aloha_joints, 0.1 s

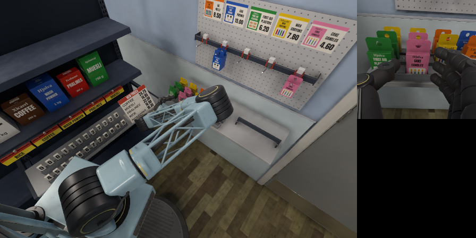R joints 33 83 51 125 4 -107 41, 754 19 54, 92 -37 -14, -38 -93 0, 63, tips 0 -44 176, 30 41 178, 0 42 179, -30 42 178. Torso joints 543. Base. Camera 44 -285 835, 57 24 -78, 35 -94 -4
[0.582, 1.452, 0.887, 2.185, 0.077, -1.871, 0.718, 0.41, 0.000, -0.044, 0.176, 0.030, 0.041, 0.178, 0.000, 0.042, 0.179, -0.030, 0.042, 0.178, 0.543, 0.000, 0.000, 0.000]

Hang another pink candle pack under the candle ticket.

[0.586, 1.451, 0.884, 2.173, 0.074, -1.854, 0.719, 0.42, 0.000, -0.045, 0.176, 0.030, 0.042, 0.178, 0.000, 0.043, 0.179, -0.030, 0.043, 0.178, 0.543, 0.000, 0.000, 0.000]
